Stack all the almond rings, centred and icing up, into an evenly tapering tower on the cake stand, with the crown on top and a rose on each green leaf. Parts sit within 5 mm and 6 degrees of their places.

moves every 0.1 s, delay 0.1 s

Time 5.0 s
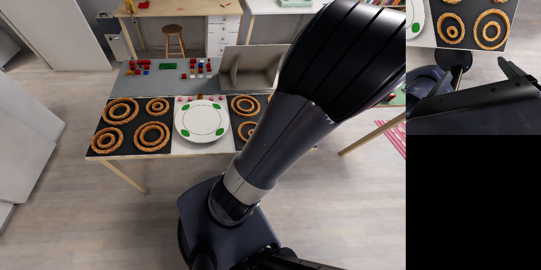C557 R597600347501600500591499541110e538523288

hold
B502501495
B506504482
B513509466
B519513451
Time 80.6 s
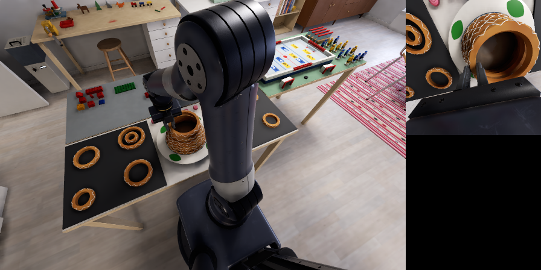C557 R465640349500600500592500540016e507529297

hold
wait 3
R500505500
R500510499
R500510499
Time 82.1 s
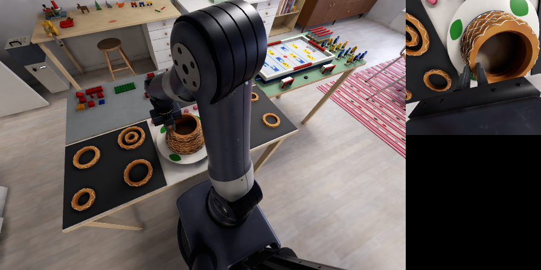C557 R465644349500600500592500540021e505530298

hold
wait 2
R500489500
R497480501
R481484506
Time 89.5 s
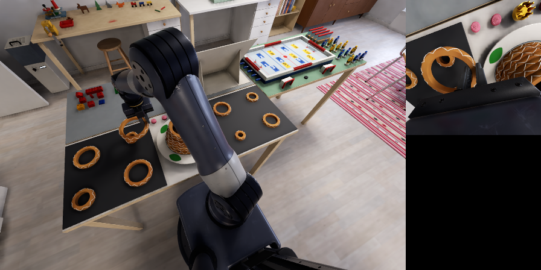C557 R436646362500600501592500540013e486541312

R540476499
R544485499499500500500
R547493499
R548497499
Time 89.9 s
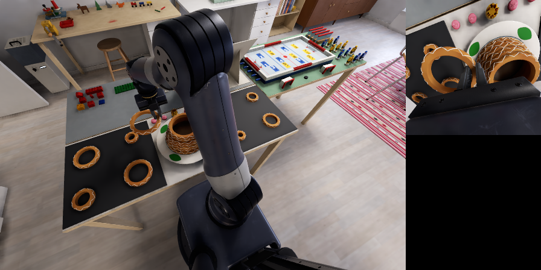C557 R453637363500600500592500540013e499534306

R549498499
R548499499
R547499499
R543499499
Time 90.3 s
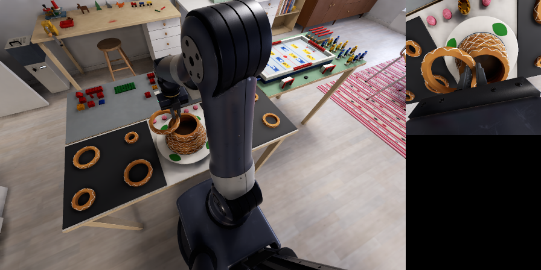C557 R474637362500600500592500540013e509530301

R537498499
R527499499
R518499499
R509499500
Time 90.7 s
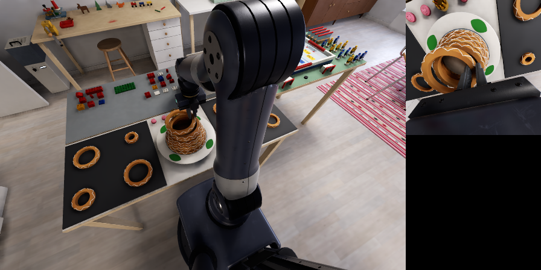C557 R490636362500600500592500540013e515528298

R503499500
hold
hold
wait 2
R500500500
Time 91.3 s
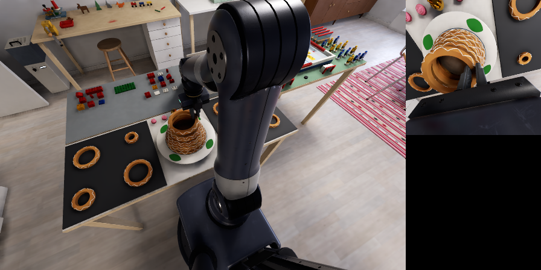C557 R492636362500600500592500540013e516528297

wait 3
R501506499
R502511499500500501500
R502510500
R501505500
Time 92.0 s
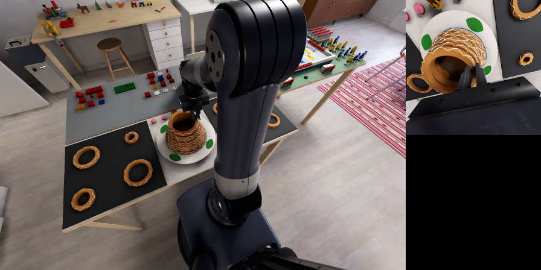C557 R492639362500600500592500540013e515528299

R500502499
hold
hold
R500501500500500500511
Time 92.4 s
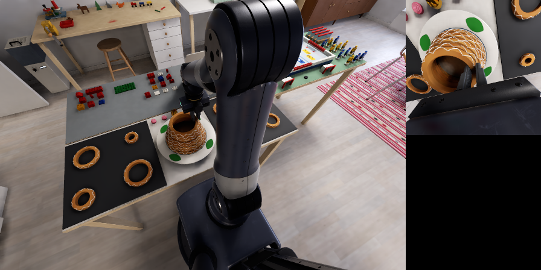C557 R492640362500600500592500540013e515528299

hold
hold
hold
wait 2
R501488500
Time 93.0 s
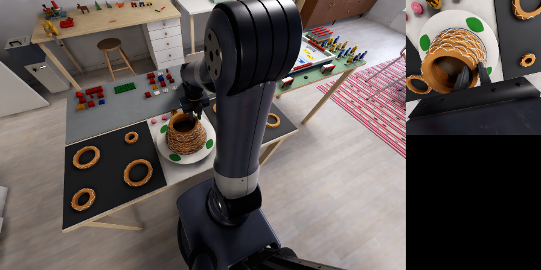C557 R492641362500600500592500540024e515529300

R498479497
R484482485
R469491472500500500505
R462497466
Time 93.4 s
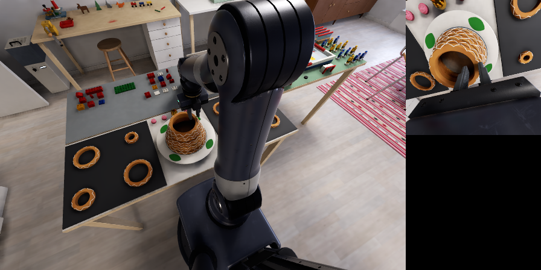C557 R489635359500600500592500540024e516527295

R461500464
R461502464
R461504465
R462510467
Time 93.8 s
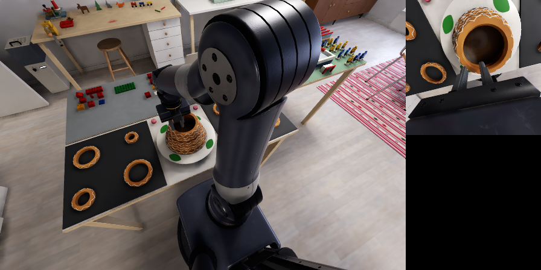C557 R472634344500600500592500540029e514526288

R464519468500500500500
R469529472
R472537475
R474540476
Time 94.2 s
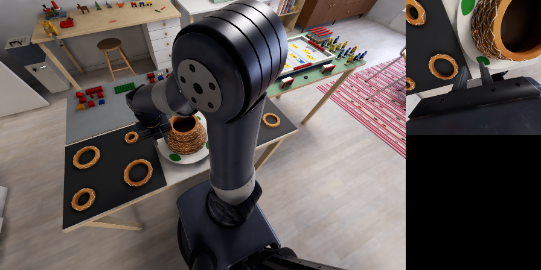C557 R456642330500600501592499540029e506528290

R475540477
R477536479
R480531483
R486522487
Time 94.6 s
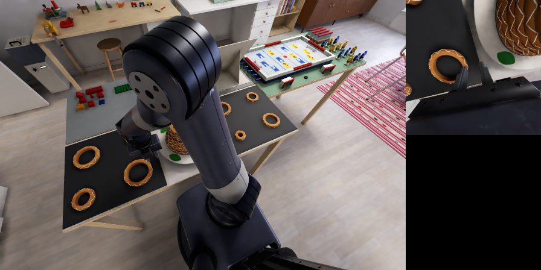C557 R445659320500600500592499540029e490533294

R491515491
R496507496
R499502499
hold
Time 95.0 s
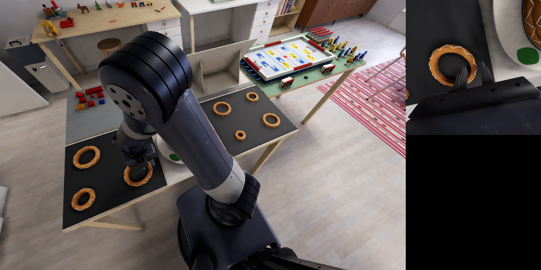C557 R440667316500600500592500540029e483537295

hold
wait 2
R502499500
hold
hold
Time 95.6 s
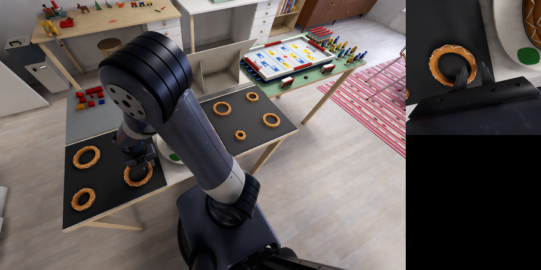C557 R440667316500600500592500540029e483537295

hold
R501501501
R500503501
R499504500
R500505500
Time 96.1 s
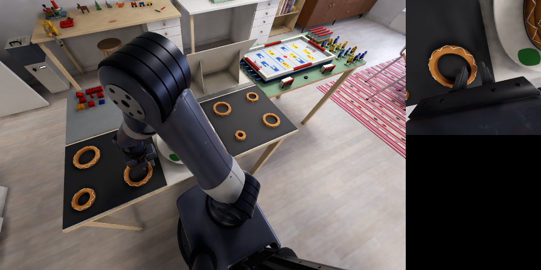C557 R440668316500600500592500540029e482537296

R501505500
R501505500
R501505500
R501505500
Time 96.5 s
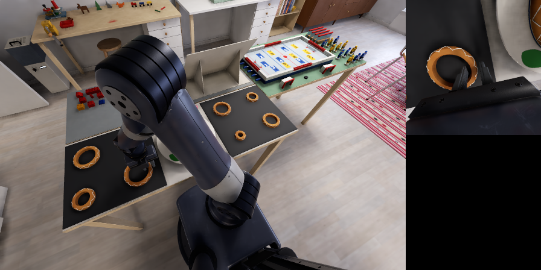C557 R440670316500600500592500540029e480539296

R501505500
R501505500
hold
hold
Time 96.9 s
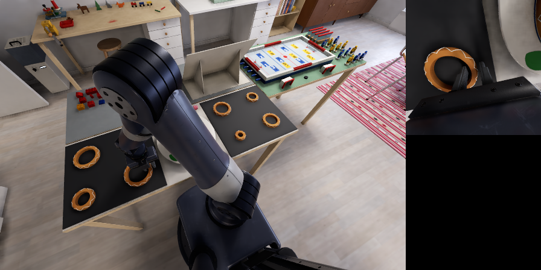C557 R440672316500600500592500540029e478540297

R501500500500500500497
hold
R501499500500500500497
hold
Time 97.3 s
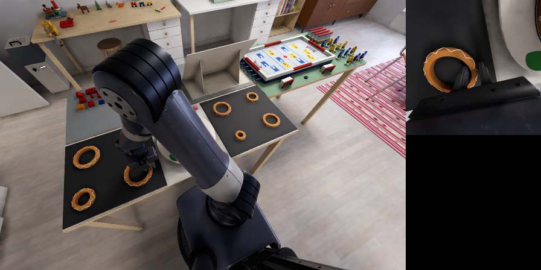C557 R440673316500600500592500540023e478540297

R501499500500500500497
hold
R501500500500500500497
hold
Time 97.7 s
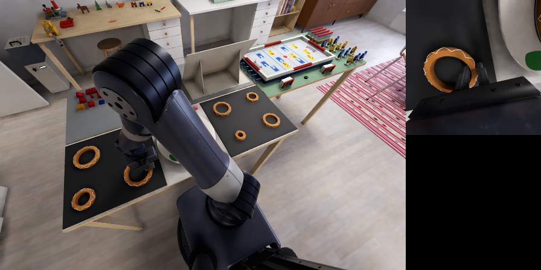C557 R440672316500600500592500540017e478540297

R501499500500500500497
R501499500
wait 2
R501492500
R501484500
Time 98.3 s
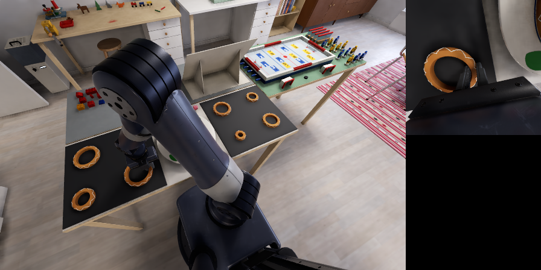C557 R440672316500600500592500540016e478540297

R501479500
R501477500
R500479500
R500483500
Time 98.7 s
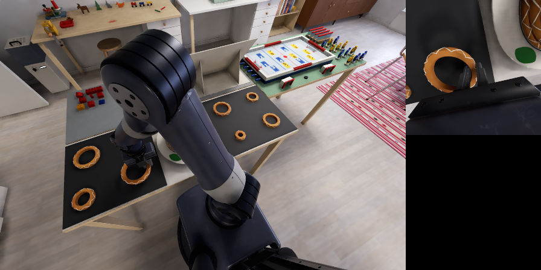C557 R440663316500600500592500540016e484536294

R501491500
R501497500
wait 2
R506492504
R511484509
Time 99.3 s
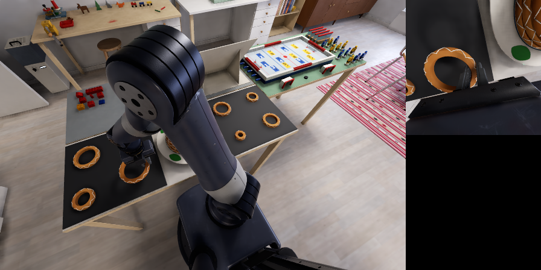C557 R440660316500600500592500540016e487534293

R517475514499500501500
R521470517
R524466519
R525465521
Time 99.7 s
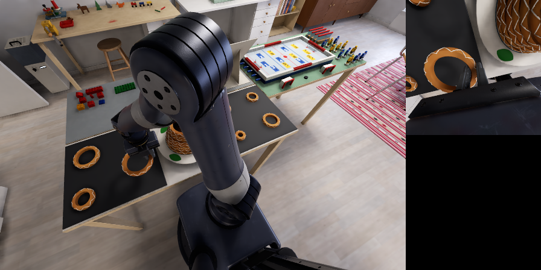C557 R446650322499600499592501540016e497530291

R527466523
R529470525
R532481527
R535491530
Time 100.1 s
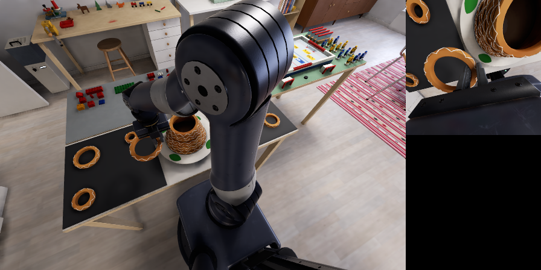C557 R458636332499600499592501540016e510527287

R537497531
R537499532
R537499532
R536499531500500500500
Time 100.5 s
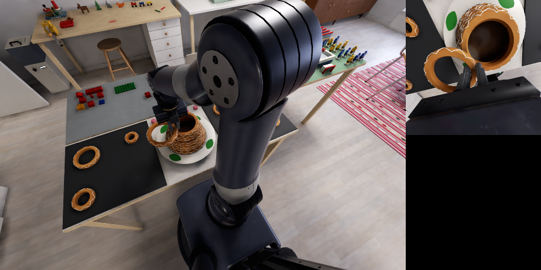C557 R473633345499600499592501540016e514526289

R533499528
R528500525
R521500519
R515500513
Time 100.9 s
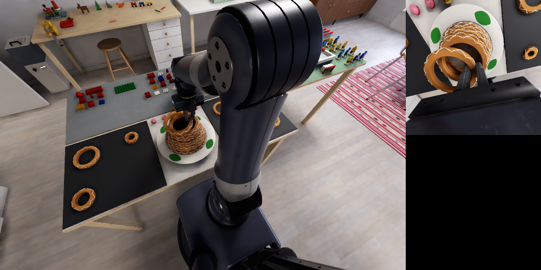C557 R488633358499600499592501540016e516527293

R508499506
hold
hold
hold
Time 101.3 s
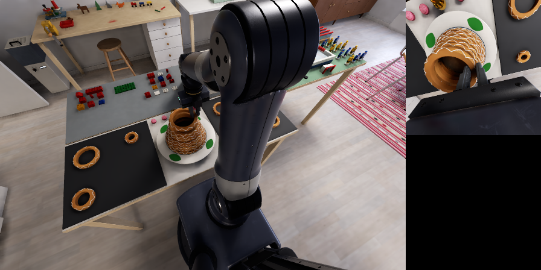C557 R492633361500600499592501540016e517527295

hold
hold
R500500499
hold
R500500500
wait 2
R500506499
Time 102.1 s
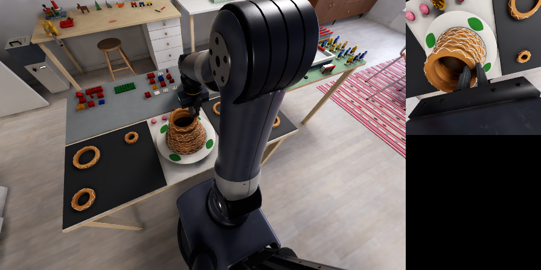C557 R492633361500600499592500540016e516527295

R500511499
R501510500
R501506500
hold
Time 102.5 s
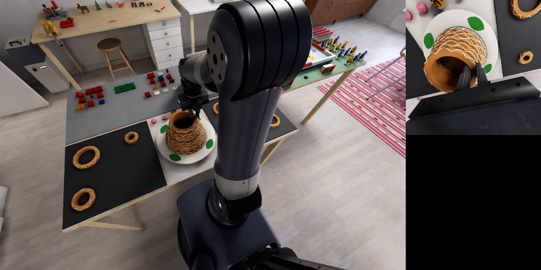C557 R492636361500600499592500540016e516528297

hold
R501500500500500500513
hold
hold
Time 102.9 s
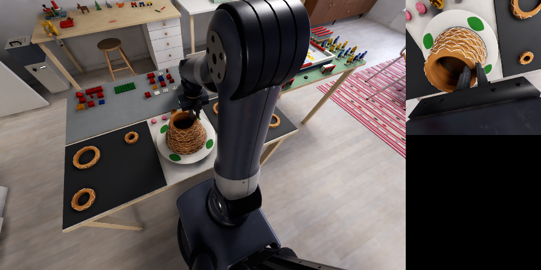C557 R492637361500600500592500540019e516528297

R500500499
hold
hold
hold
R501489500
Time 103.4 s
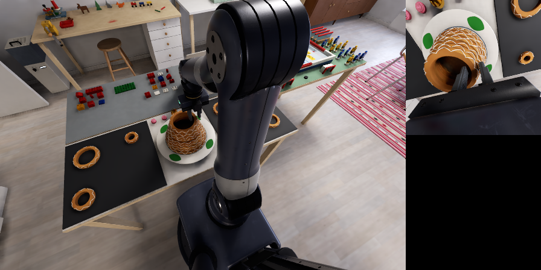C557 R492637361500600500592500540029e516528297

R497480499
R480483495501500500500
R461491491
R451497489
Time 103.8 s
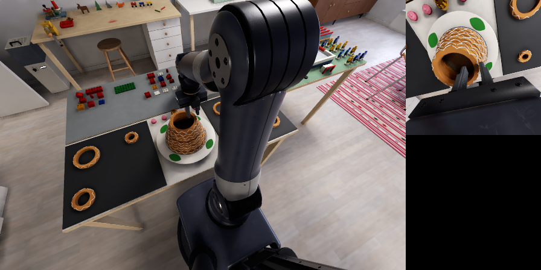C557 R488631360500600500592500540029e516527294

R449500489
R449501489
R449503488
R450507488
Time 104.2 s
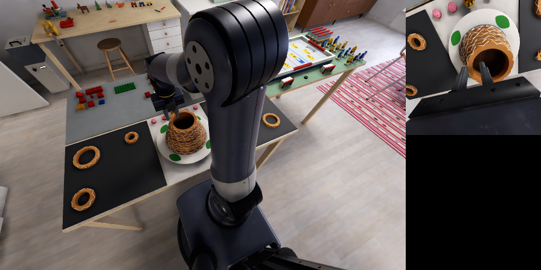C557 R466631355500600500592500540029e509528296

R451511489
R452516490
R453519490
R453520489
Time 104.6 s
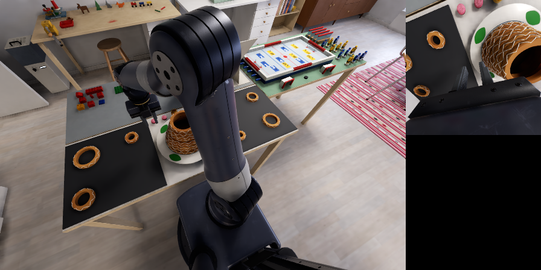C557 R443635350500600500592500540029e497533300

R454520489
R453521490
R454520490
R454520489
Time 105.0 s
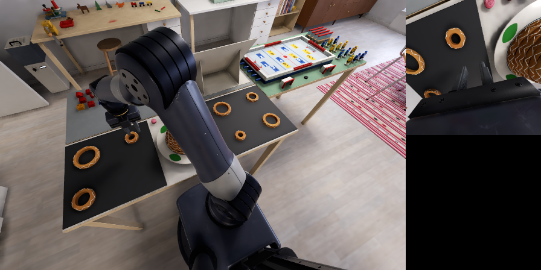C557 R423645346500600500592500540029e482541304

R454520489
R454520490
R454520490
R453520490
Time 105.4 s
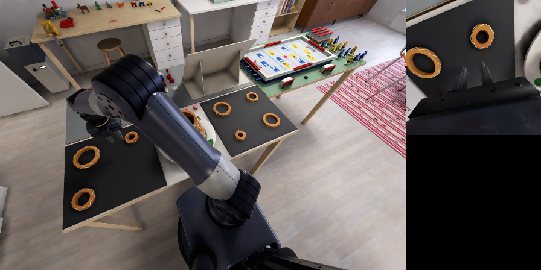C557 R402654341500600500592500540029e467552306

R455519490
R459518491501500500500
R464515492
R474511494
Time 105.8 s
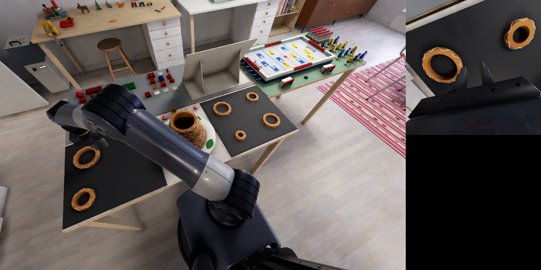C557 R382662336501600500592499540029e453567305

R484507496
R492503497
hold
hold
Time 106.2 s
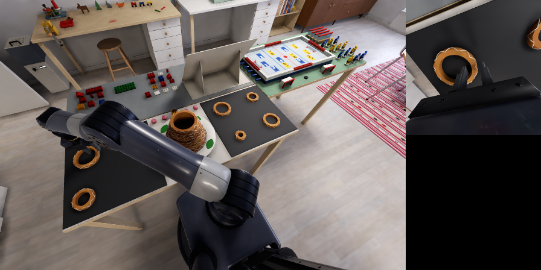C557 R374666334501600501592499540029e448576305

hold
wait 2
R502498501
hold
hold
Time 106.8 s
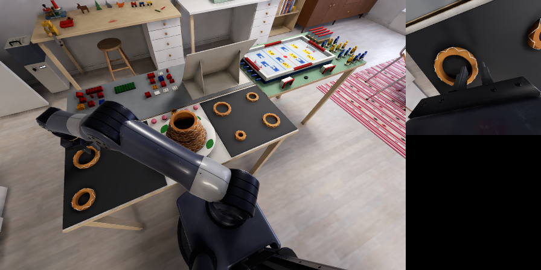C557 R374665334500600501592500540029e448576305

R501499499
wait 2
R502501499
R502503498
R502504497
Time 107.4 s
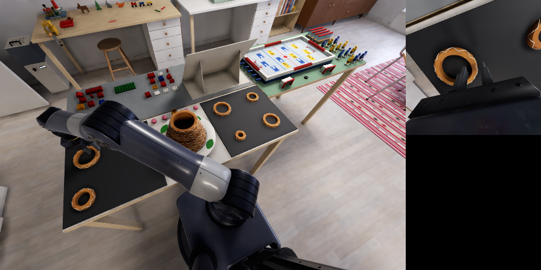C557 R374666334500600501592500540029e448576305

R501505498499500501500
R501505500
R501505500500500500500
R501504499
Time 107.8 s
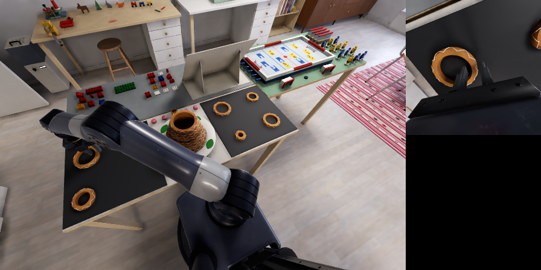C557 R374668334500600500592501540029e448577305

R501504499
R501505500
R501504500
R501502500
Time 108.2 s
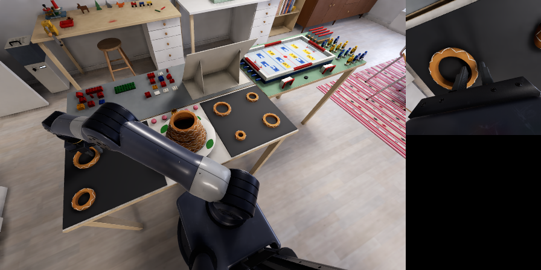C557 R374671334500600500592500540029e447578305

hold
R501499500500500500497
hold
hold
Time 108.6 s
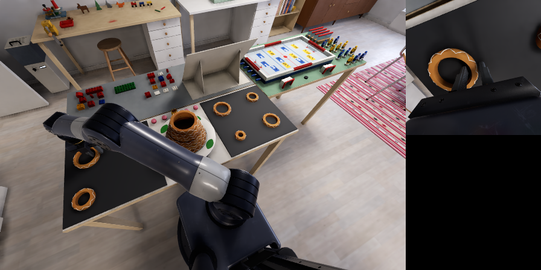C557 R374671334500600500592500540029e447578305

R501499499500500500497
hold
R501499499500500501497
hold
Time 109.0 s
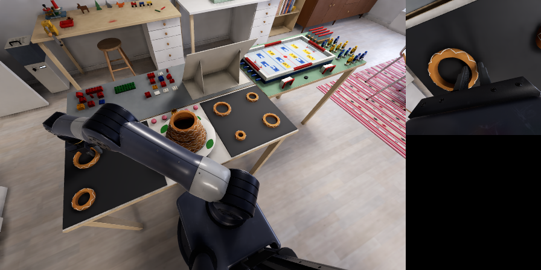C557 R374671334500600500592500540023e447579305

R502499500500500500497
hold
R501499500500500500497
hold
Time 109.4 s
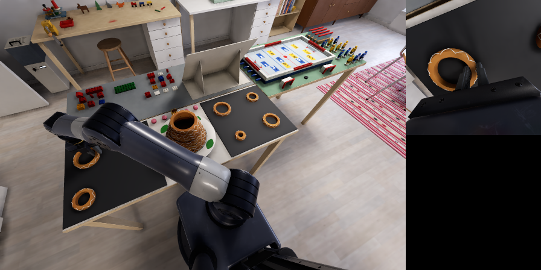C557 R374671334500600500592500540017e447578305

hold
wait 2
R501491500
R501483500
R501478499
